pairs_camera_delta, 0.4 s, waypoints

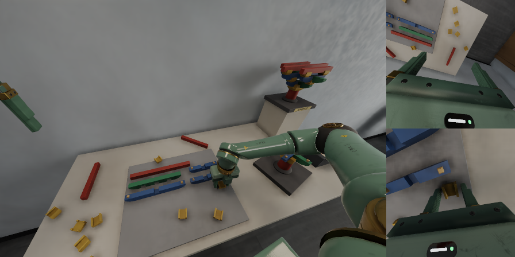R 131 256 594, 1 79 61, 98 -11 13, 48. L -389 7 250, 0 79 61, -92 24 -31, 110. Base. Head -23 38. Camera 599, 0 -79 -62

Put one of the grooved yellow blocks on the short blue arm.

R: position x=+1 y=+4 z=+4 rotation rx=+0.1 ry=-0.1 rz=+0.1 | L: position x=+0 y=+0 z=+0 | base forward=+0 left=+0 turn_left=+0.0
